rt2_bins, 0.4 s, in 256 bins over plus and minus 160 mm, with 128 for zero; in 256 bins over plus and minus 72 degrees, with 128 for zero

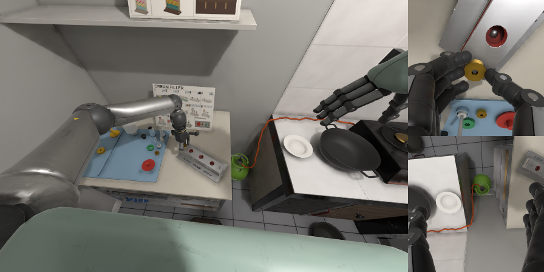R 409 -344 1360, 0 0 -100, 0 100 0, 126, tips 0 -75 145, 23 74 147, 0 74 147, -23 74 147. L 563 174 910, 0 0 -100, -100 -1 0, 24, tips 0 20 144, 23 -14 145, 0 -22 147, -23 -16 145. Base. Camera 129 7 1604, 60 6 -80, 10 -99 0

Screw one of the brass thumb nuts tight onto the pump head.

0 128 128 128 128 128 128 0 128 128 128 128 128 128 128 128 128 128 128 128 128 130 128 128 128 38 236 128 130 130 128 128 128 128 129 129 128 128 128 128 128 128
